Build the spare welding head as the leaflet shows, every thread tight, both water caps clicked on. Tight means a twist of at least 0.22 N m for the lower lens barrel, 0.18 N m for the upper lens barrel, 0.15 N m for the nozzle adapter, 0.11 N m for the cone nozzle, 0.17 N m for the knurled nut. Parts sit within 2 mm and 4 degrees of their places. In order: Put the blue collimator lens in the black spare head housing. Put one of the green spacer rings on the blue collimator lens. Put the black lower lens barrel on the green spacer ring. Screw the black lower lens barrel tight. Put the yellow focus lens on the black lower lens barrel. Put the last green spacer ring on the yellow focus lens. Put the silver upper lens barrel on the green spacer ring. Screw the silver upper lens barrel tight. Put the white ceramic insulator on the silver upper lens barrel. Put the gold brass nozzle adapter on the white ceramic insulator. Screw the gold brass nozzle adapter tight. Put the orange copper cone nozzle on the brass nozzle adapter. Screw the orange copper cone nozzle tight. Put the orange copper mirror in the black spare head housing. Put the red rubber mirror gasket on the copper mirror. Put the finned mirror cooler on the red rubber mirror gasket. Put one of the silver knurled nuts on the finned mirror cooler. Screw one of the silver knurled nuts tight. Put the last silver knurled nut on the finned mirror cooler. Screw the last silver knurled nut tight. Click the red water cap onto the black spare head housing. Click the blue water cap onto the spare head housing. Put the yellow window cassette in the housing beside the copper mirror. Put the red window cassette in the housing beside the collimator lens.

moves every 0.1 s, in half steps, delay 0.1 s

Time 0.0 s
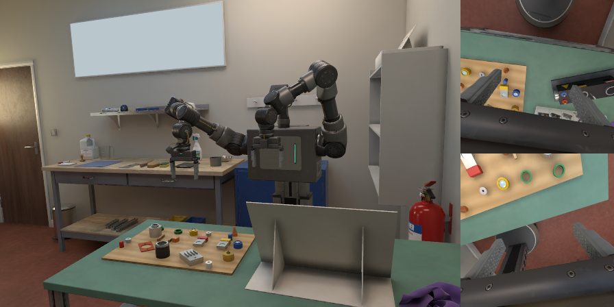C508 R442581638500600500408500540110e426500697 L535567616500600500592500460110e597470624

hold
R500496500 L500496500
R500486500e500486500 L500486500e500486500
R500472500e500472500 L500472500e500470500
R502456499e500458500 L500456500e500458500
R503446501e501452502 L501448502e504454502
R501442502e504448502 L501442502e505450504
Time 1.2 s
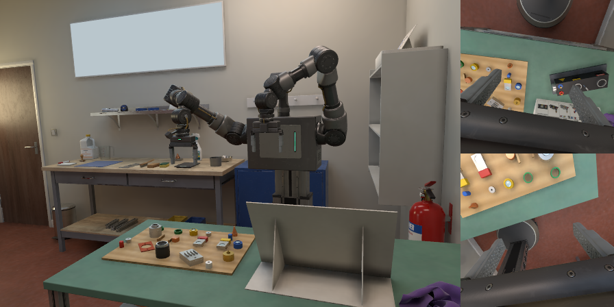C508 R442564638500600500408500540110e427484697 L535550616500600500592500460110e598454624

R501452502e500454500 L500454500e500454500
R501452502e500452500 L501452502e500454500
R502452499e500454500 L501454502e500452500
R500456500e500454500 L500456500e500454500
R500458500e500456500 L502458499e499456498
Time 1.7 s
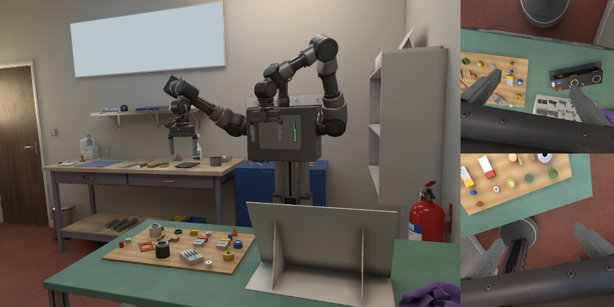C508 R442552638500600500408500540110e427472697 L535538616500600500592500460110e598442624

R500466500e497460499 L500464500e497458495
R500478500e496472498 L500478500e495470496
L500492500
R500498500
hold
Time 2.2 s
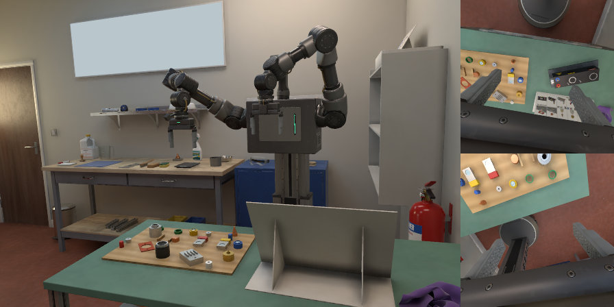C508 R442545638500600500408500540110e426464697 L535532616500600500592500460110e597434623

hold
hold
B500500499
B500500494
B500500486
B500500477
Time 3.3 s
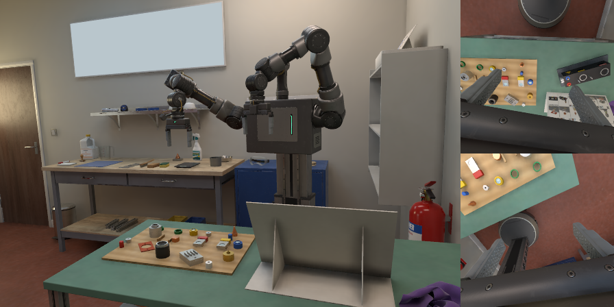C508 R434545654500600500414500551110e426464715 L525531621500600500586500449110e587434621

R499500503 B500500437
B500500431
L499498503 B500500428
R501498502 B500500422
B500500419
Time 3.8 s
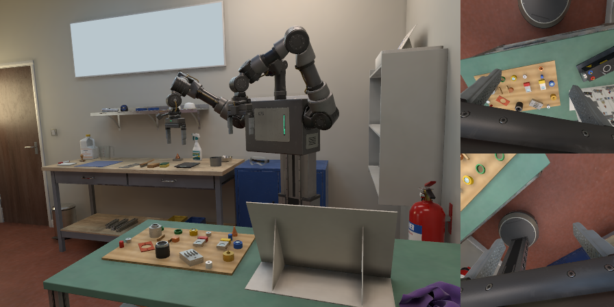C508 R426545688500600500428500569110e432465748 L506532633500600500572500431110e567434619

B500500416
B500500414
B500500412
B500500412
B500500412
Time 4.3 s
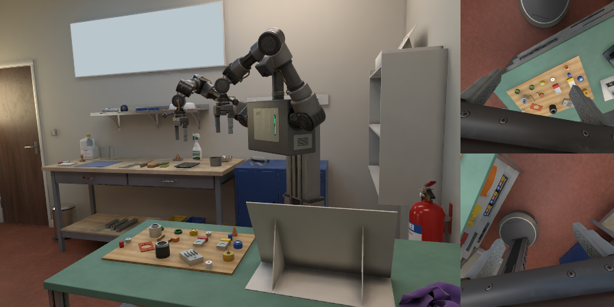C508 R427545732500600500452500588110e451465788 L487531656500600500548500412110e541434625

B500500413
B500500416
B500500418
B500500421
B500500424
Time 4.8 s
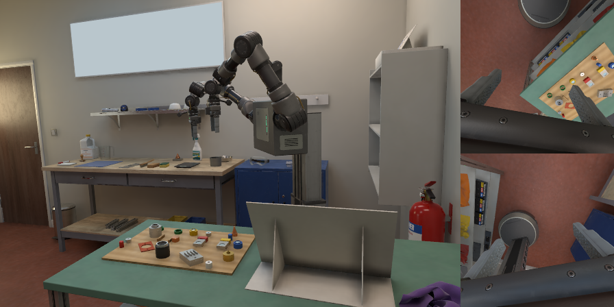C508 R442545775500600500481500598110e482465820 L476531684500600500519500402110e518434637

B500500428
B500500435
B500500440
B500500446
B500500452
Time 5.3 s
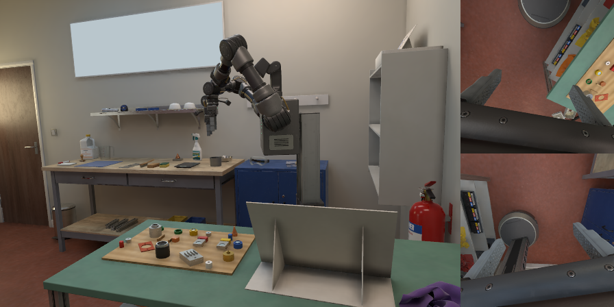C508 R463545805500600500506500600110e514465839 L474531709500600500494500400110e502434653

L501500497 B500500459
R498500497 B500500466
B500500475
B500500483
R498498497 L499500496 B500500490
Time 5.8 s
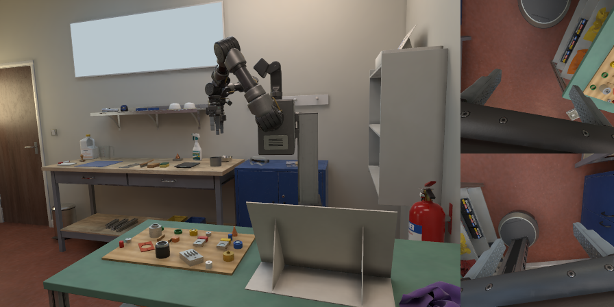C508 R478545819500600500520500598110e533465845 L475531722500600500480500402110e496434663

B502500496
B507500500
L497500499 B516500501
B526500500
B536500500
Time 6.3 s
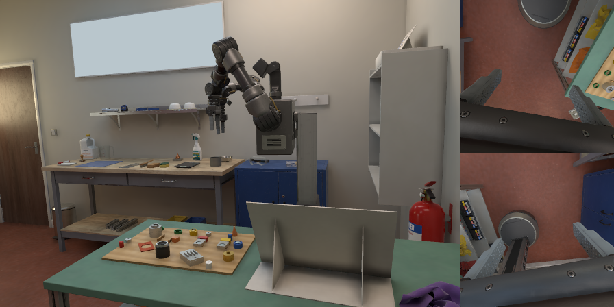C508 R478545820500600500522500598110e532464846 L474531724499600500478500402110e492434665

B545500500
B552500501
B558500500
L499500498 B564500500
B567500500
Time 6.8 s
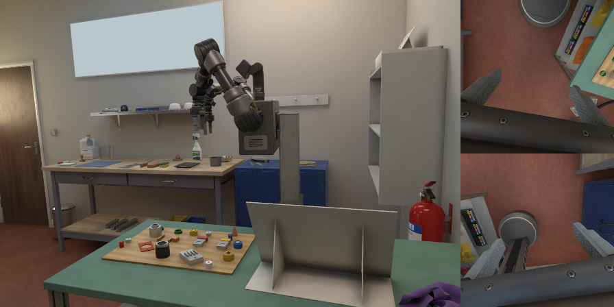C508 R454545826500600500522500598110e509464852 L449531729500600500478500402110e469434670

B570500500
B573500500
B573500500
B572500500
B569500500
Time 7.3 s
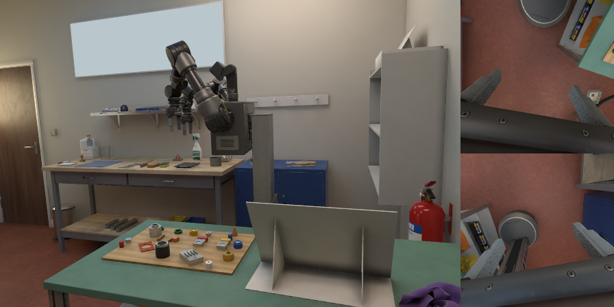C508 R418545834500600500522500598110e473464860 L413531737500600500478500402110e433434678

B567500500
B561500500
B555500500
B548500500
B540500500
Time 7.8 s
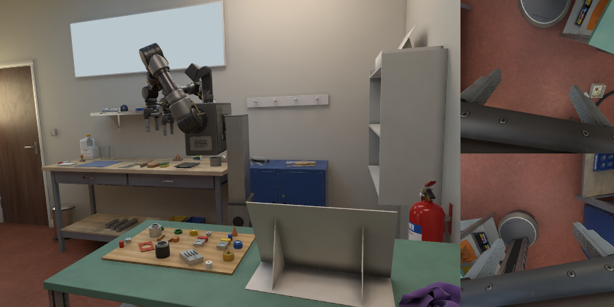C508 R385545841500600500522500598110e441464867 L380532745500600500478500402110e400434685

B531500500
B522500500
B512500500
B504500501
B500500506
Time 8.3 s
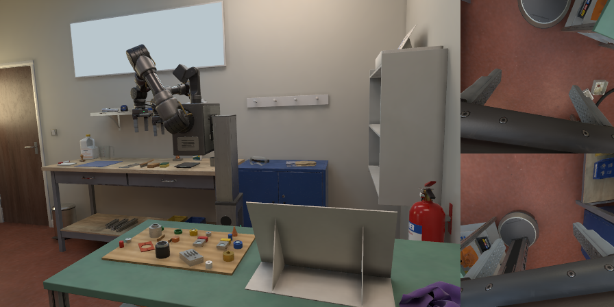C508 R370545845500600500522500598110e426464870 L366532748500600500478500402110e386434688

B500500514
B500500523
R493502497 B500500532
L493502497 B500500540
R497500495 B500500547
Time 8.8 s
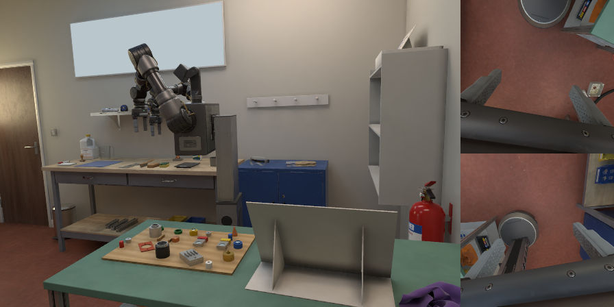C508 R365545839500600500516500599110e418464868 L366531742500600500484500401110e389434684

L502498496 B500500554
B500500560
B500500566
R499500498 B500500571
L498502497 B500500576
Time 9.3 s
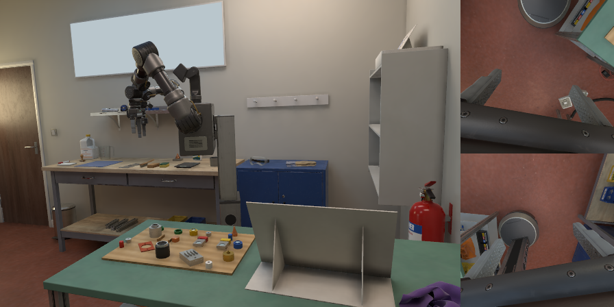C508 R345545817500600500496500600110e391464856 L365531723500600500504500400110e399434670

B500500579
R501498497 B500500583
B500500585
B500500586
B500500586
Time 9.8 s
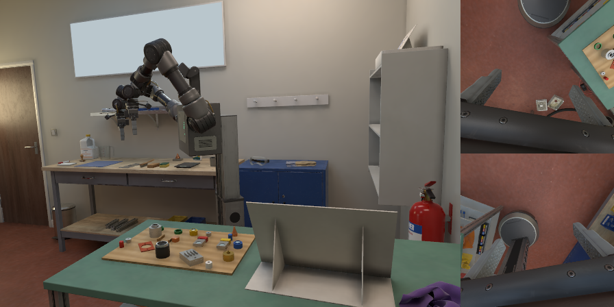C508 R324545780500600500468500595110e358464830 L371532695500600500532500405110e419434655

B500500587
B500500587
B500500585
B500500581
B500500578
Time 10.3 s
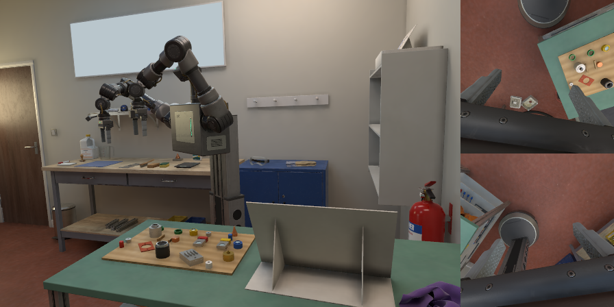C508 R316545735500600500440500580110e332464794 L386532669500600500560500420110e444434645

B500500574
B500500568
B500500563
R499500503 B500500558
B500500551
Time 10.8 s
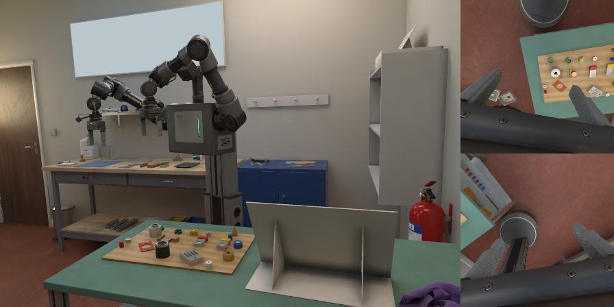C508 R320545697500600500421500562110e320464758 L405532652500600500578500438110e467434644

B500500543
L499498503 B500500536
R499500503 B500500529
B500500520
R498500504 L498500501 B500500512
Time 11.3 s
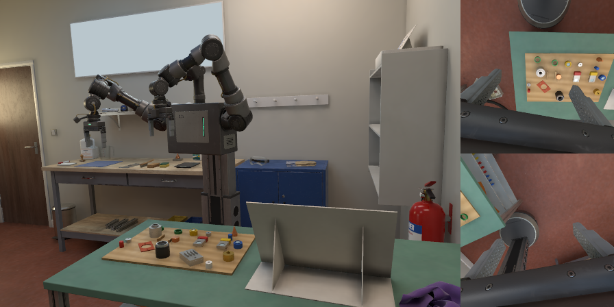C508 R326545676500600500413500549110e317464737 L417531644500600500587500451110e480434646

L497500502
R499500503
hold
hold
L502500499
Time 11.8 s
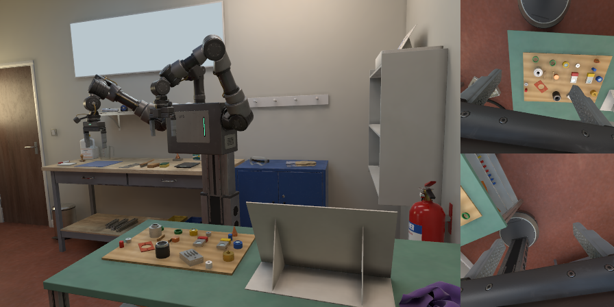C508 R327545674500600500412500548110e317465734 L419531644500600500588500452110e481434646

hold
hold
hold
L511510491500496500500
L525524479500490500500
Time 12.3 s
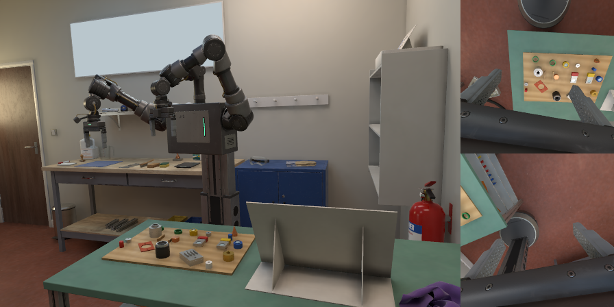C508 R327545674500600500412500548110e317465734 L419531643500600500588500452110e481434646

L544546462500480500500e521520448
L559562445500470500496e529532424
L572574431500462500500
L579578427500456500489e542546415
L582582428500450500500e551562402
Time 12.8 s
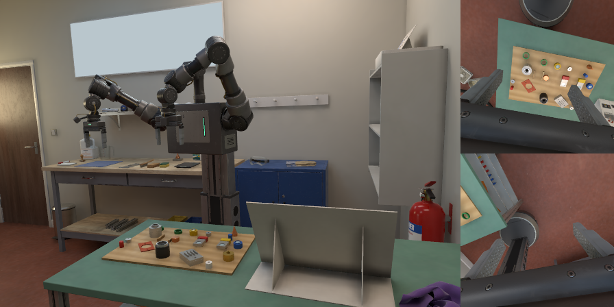C508 R327545674500600500412500548110e317464734 L429543634500600500595500470106e487440633

L580582429500446500489e560582391
L580582429500444500500e569596393
L582582428499442498488e576606400
L581582426499442498500e579606415
L581582426499440498488e579604431
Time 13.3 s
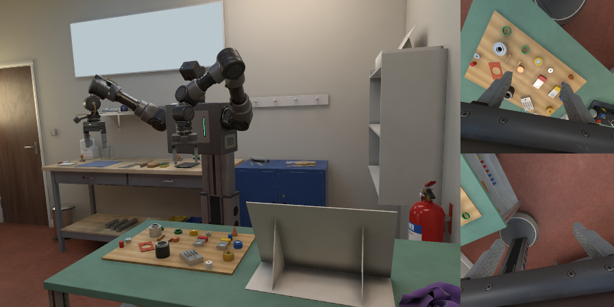C508 R327545674500600500412500548110e317465734 L449563616500600501599500514073e502459608

L579582427497438499500e583606444
L580582429497438499489e585598459
L580582429498438501500e587600469
L581582426500438500500e585594480
L579582427500440500500e574582490
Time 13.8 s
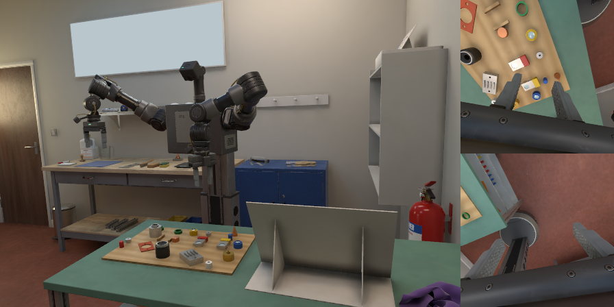C508 R327545674500600500412500548110e317465734 L468583598500600500579500562050e522485595

L578586425497440499500e569584496
L576588429497444499500e562582500
L573588433498446501500
L570592435498450501500
L563594440498454501500e532574505
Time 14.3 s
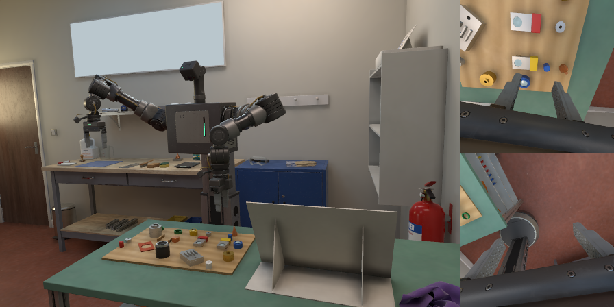C508 R327545674500600500412500548110e317465734 L487604581500600501541499591050e539505594

L551592450497462499500e518574505
L537582462498470501500e504560499
L520564475498482501500
L508544487498490501500
L501522497498496501500
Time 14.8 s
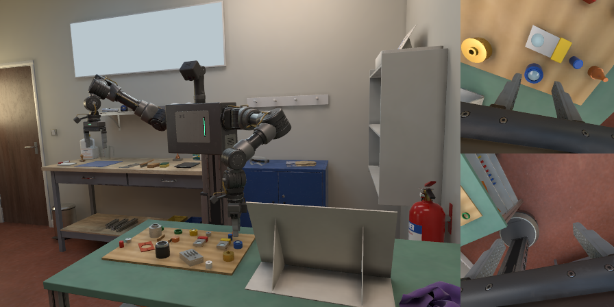C508 R327545674500600500412500548110e317465734 L500625570500600500512499599050e542520595

hold
hold
L498500501500500500500
hold
L499508498
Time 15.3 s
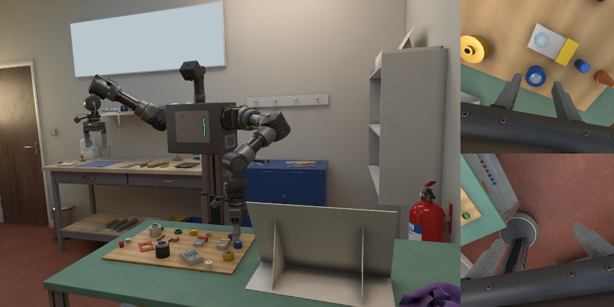C508 R327545674500600500412500548110e317464734 L500628570500600500510500600050e542522595

L501520494
L502528496
L501532497
L500526500
hold
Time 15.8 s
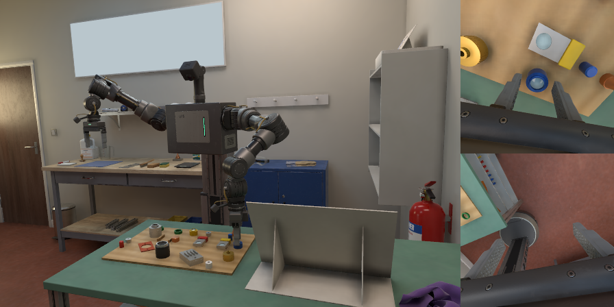C508 R327545674500600500412500548110e317464734 L500633569500600500510500600050e540525594

hold
hold
L500500500500500500460
L500500500500500500460
L500500500500500500460
L500500500500500500465
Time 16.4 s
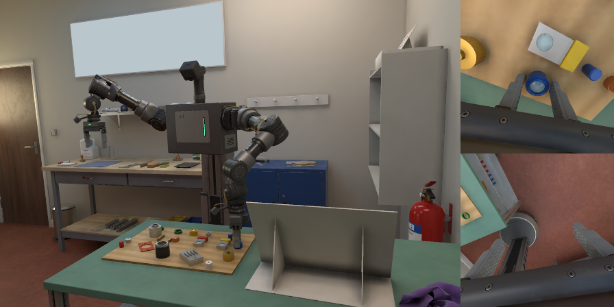C508 R327545674500600500412500548110e317464734 L500635569500600500510500600035e540526594

hold
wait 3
L510484501500498500500
L522468500500494500500
L551450498500490500500
L580440495500484500500
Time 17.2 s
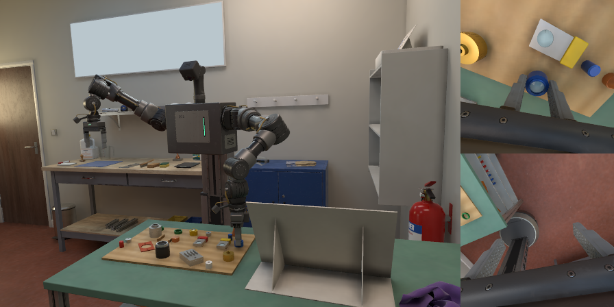C508 R327545674500600500412500548110e317464734 L501632569500600500508500600034e542524595

L604436494500480500500
L615436494500476500500
L622440492500474500500
L622442492502472499500
L623444491502472499500
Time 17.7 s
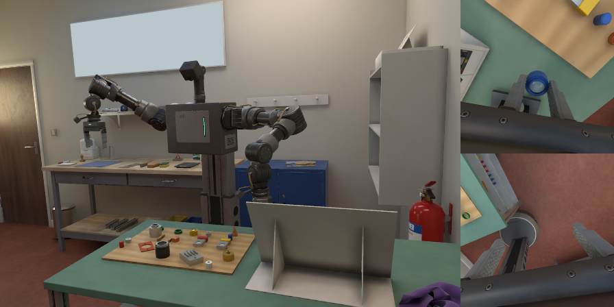C508 R327545674500600500412500548110e317464734 L526617567499600499491500600034e563516605

L624446493502470499500
L624450493499470498500
L627450494499470498500
L626452492499470498500
L628454491502470499500
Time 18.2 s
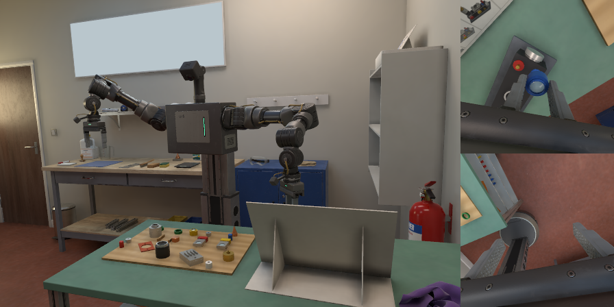C508 R327545674500600500412500548110e317465734 L556604565500600500467500594034e578514618

L629460490502470499500
L629466490499472498500
L630480491499474498500e495492496
L629494492499476498500e477492479
L609518491501480497500
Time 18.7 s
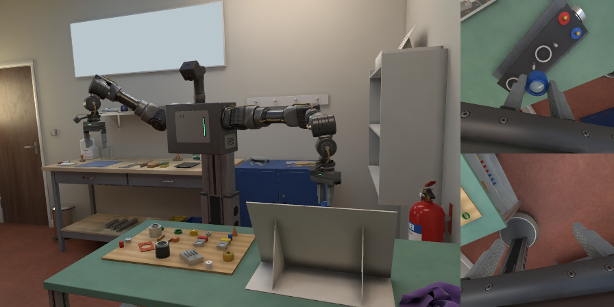C508 R327545674500600500412500548110e317464734 L587595563499600500445499583034e582513622

L581540493499484496500
L546546494499490496500
L521540496
L505522497
hold
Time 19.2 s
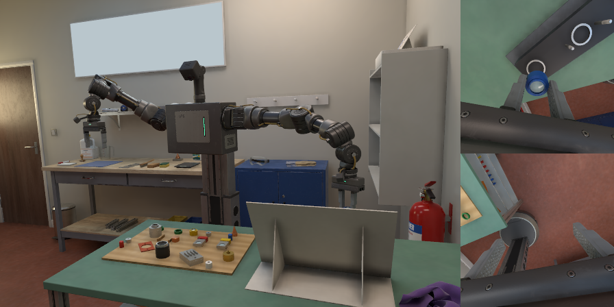C508 R327545674500600500412500548110e317464734 L605603562500600500435500576034e575517614

hold
L500500500
hold
hold
L500514500
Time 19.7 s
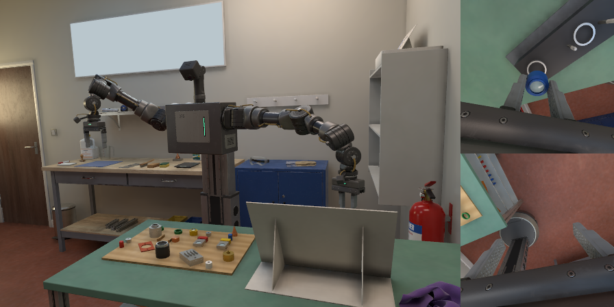C508 R327545674500600500412500548110e317464734 L605604562500600500435500576034e575518614

L501530502
L502542503
L503542501500498500500
L503542501
L503538501
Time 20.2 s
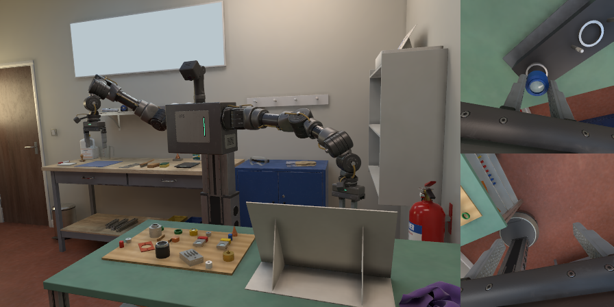C508 R327545674500600500412500548110e317464734 L605611562500600500435500576034e574522613

L501528502
L500514500
L500504500
L501504502
L501510502
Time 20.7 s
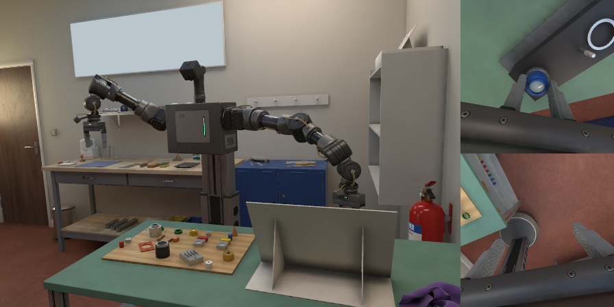C508 R327545674500600500412500548110e317464734 L605617562500600500435500576034e572525613

L500514500
L500510500
L498504501
hold
hold
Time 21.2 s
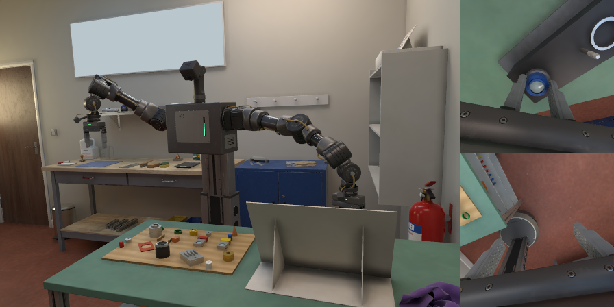C508 R327545674500600500412500548110e317464734 L606619563500600500435500576034e572527613

hold
L500502500500500500512
hold
hold
hold
L500490500
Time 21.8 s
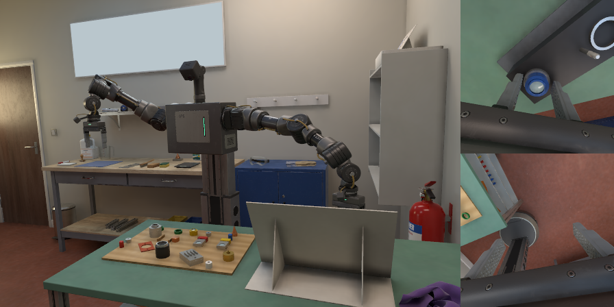C508 R327545674500600500412500548110e317464734 L605620563500600500435500576046e572527613

L500474500
L489458502
L472448509501498502500
L441452519501494502500
L410462530500492500500
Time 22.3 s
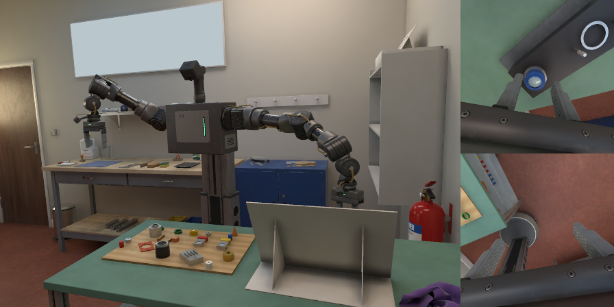C508 R327545674500600500412500548110e317464734 L603613563500600500434500575046e575521615

L385476537500490500500
L376484538500490500500
L374494537501488502500
L369500537501488502500
L372504538501486502500
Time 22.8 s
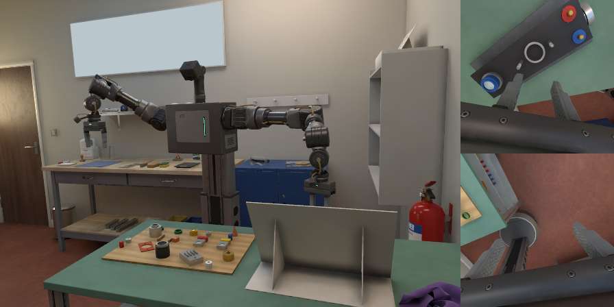C508 R327545674500600500412500548110e317464734 L577607571501600499429501570046e587517627

L370504539501486502500
L371508541501486502500
L370510542503484501500e468494459
L369510540503484501503e457490449
L370510539501484502500e448494446
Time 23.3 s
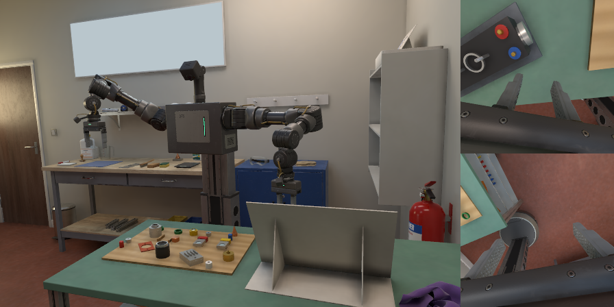C508 R327545674500600500412500548110e317464734 L547608580501600499421501561046e583517623

L373512540501484502500e442496440
L373514540501484502500
L373514540501484502500
L373514540503484501500
L374512537501484502500
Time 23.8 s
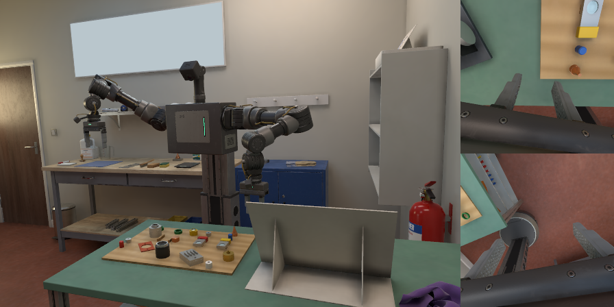C508 R327545674500600500412500548110e317464734 L516611590500600499413501550049e567516608

L374514537501486502500e386506438
L375516539501486502500
L375516539500486500500
L375516539500484500500
L374518537500486500500
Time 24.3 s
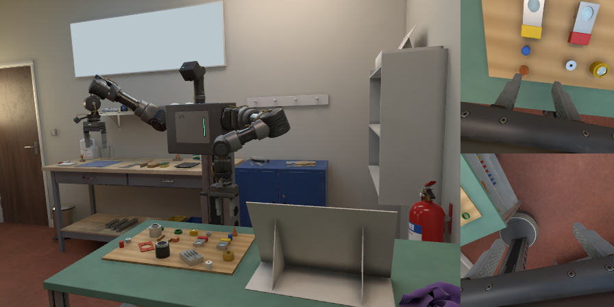C508 R327545674500600500412500548110e317465734 L485614599500600500408500539049e539519593

L376522538500486500500
L376524538501488502500e364524493
L378528536501488502500
L381532534498490501500
L393538534498490501500
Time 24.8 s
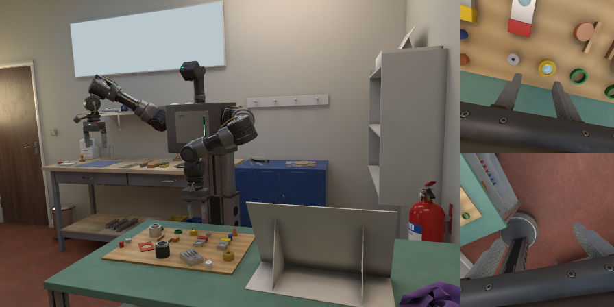C508 R327545674500600500412500548110e317465734 L454620608500600500404500528049e506525590

L409542528498492501500
L438540519500494500500
L464538511
L486526504
L498514501499500503500
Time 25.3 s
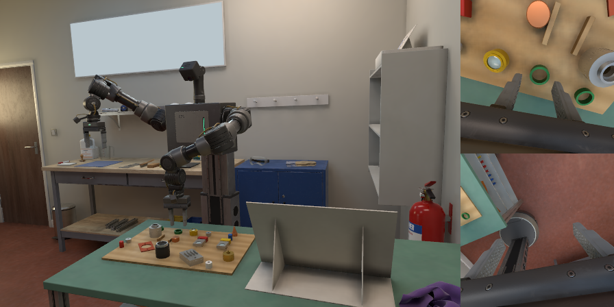C508 R327545674500600500412500548110e317465734 L435630614501600500402501522049e485534594

hold
hold
hold
L499512498
L498522497
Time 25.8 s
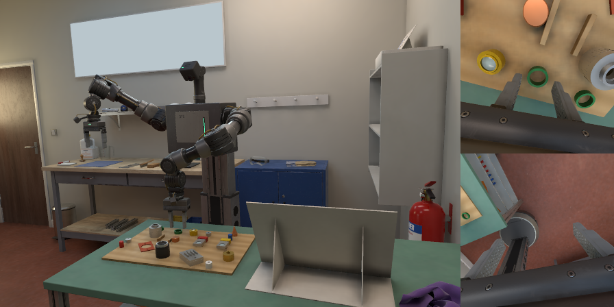C508 R327545674500600500412500548110e317465734 L434631614500600500402500522049e485535594

L499528498
L499524498
L500516500
hold
L500500500
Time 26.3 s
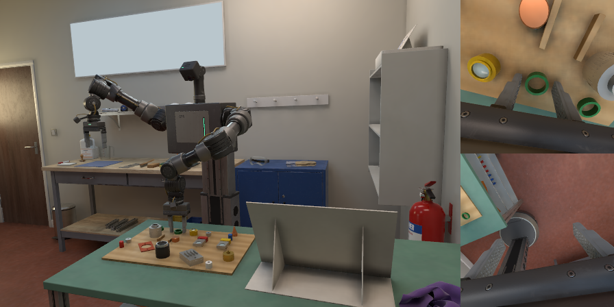C508 R327545674500600500412500548110e317465734 L434637614500600500402500522049e484539595

L500500500500500500460
L500500500500500500460
L500500500500500500460
L500500500500500500460
L500500500500500500490
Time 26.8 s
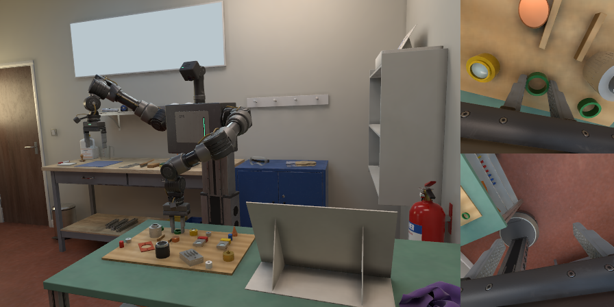C508 R327545674500600500412500548110e317465734 L434637614500600500402500522034e484539596

L500498500500500500490
L500498500500500500490
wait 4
L504482499
L511462498e512468490
L536440489500498500500e537452480
